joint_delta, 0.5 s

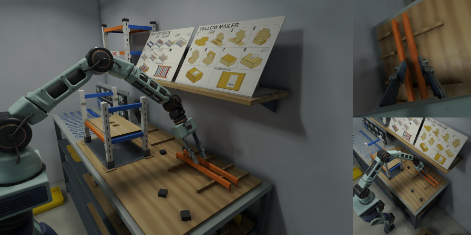R joints -6 52 -16 79 -20 36 -74, 691 -159 97, 25 -42 -87, -96 0 -27, 36. Torso joints 408. Base. Camera 70 -777 568, 59 75 -30, 79 -62 1

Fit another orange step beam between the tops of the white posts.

R512528515455506545480500 B500500500
